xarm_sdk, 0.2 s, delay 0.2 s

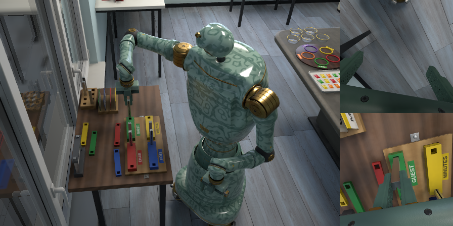R 374 -331 925, 0 0 -100, -82 57 0, 13. L 317 233 685, 0 0 -100, -18 98 0, 110. Base. Camera 1097 776 2029, -50 -55 -67, -75 66 2
right.set_servo_cartesian([374.2, -331.3, 924.8, 179.8, 0.1, -124.8])
right.set_gripper_position(102)
left.set_servo_cartesian([317.4, 233.3, 685.3, 179.8, 0.1, -169.7])
left.set_gripper_position(850)
base.move(0.0, 0.0, 0.0)

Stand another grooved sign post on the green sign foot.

right.set_servo_cartesian([374.4, -330.7, 919.1, 179.8, 0.1, -124.7])
right.set_gripper_position(0)
left.set_servo_cartesian([317.4, 233.5, 685.1, 179.8, 0.1, -169.7])
